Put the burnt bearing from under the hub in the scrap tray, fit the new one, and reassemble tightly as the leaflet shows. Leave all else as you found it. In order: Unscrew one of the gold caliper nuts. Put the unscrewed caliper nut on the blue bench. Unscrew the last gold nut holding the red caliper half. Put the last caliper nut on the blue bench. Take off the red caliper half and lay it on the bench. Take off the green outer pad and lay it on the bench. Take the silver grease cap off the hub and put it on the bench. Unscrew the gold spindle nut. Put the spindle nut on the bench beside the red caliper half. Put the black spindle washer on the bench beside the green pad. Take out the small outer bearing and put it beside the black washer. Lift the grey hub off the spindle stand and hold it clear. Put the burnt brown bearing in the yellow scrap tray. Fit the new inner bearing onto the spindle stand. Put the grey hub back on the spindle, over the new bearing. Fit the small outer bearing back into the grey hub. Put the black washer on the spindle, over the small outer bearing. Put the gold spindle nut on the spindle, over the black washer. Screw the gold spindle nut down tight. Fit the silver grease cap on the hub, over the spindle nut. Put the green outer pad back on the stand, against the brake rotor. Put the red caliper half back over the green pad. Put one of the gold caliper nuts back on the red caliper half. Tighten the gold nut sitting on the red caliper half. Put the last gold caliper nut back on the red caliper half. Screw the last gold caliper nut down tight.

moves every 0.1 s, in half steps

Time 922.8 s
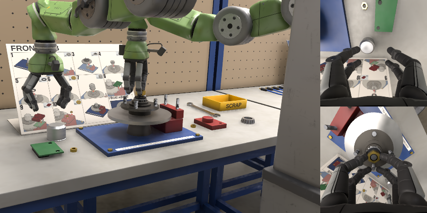C514 R480550521500600500488500401022t518481646i518520646m482511644r482490644e546498482 L418560502501600500417501444062t519539647i518461646m482461646r482539647e469490444

R503498493500468502500t500517493i500474489m500480491r500520491e500488498
R503498495500480500500t500518493i500474489
R504498497500492500500
hold
hold
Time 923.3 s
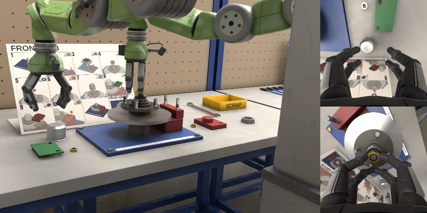C514 R480550520500600500500500400021t518482646i518519646m482506642r482494642e547497482 L418560502501600500417501444062t519539647i518461646m482461646r482539647e469490444

R504488497500490500500
R504476497500480500500
R504460497500484500500
R506450497
R510452500500504500500
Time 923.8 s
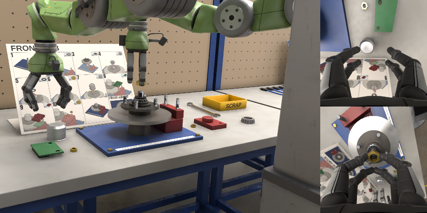C514 R481541520500600500510500400021t518482646i518519646m482506642r482494642e546493482 L418560502501600500417501444062t519539647i518461646m482461646r482539647e469490444

R523464504500514500500
R542484508500528500500
R558504511500540500500
R569514513500546500500
R571514515500548500500
